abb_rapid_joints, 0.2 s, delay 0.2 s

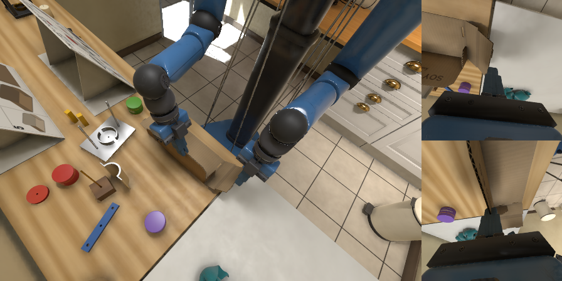R joints -19 6 97 24 -94 -68, 449 4 111, 0 43 -91, -100 1 0, 2. L joints -5 -18 120 -1 -82 5, 395 190 101, 34 -1 -94, 1 100 -1, 0. Torso joints 774. Base. Camera 630 183 634, -44 -23 -87, -65 75 13
T_ROB_R: MoveAbsJ [-18.7,5.6,97.0,23.8,-93.6,-67.6], vmax, fine, tool0;
T_ROB_R: g_MoveTo 1.8;
T_ROB_L: MoveAbsJ [-5.3,-18.0,119.9,-1.0,-82.2,4.7], vmax, fine, tool0;
T_ROB_L: g_MoveTo 0.0;
Set_torso [773.6];
Set_base [0.0,0.0,0.0];

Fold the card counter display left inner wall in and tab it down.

T_ROB_R: MoveAbsJ [-18.8,5.4,96.3,23.5,-93.0,-67.5], vmax, fine, tool0;
T_ROB_R: g_MoveTo 0.0;
T_ROB_L: MoveAbsJ [0.3,-18.4,111.5,0.7,-73.4,-1.0], vmax, fine, tool0;
